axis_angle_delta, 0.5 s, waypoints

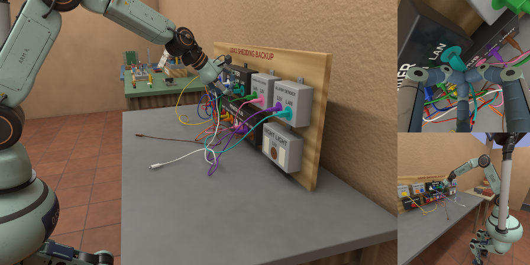R 656 119 210, 71 5 -70, -68 -19 -70, 1, tips 0 -6 130, 9 5 132, -9 4 133. Base. Camera 315 -786 424, 22 91 -35, 97 -25 -4

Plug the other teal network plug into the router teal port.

position: 0.9 0.1 0.0; rotation: -0.62 -0.61 -0.49 0.3; gripper: 0.0; thumb: 0.0 0.4 -0.2; index: -0.9 -0.5 -0.7; middle: 1.0 -0.4 -0.8
base: 0.0 0.0 0.0
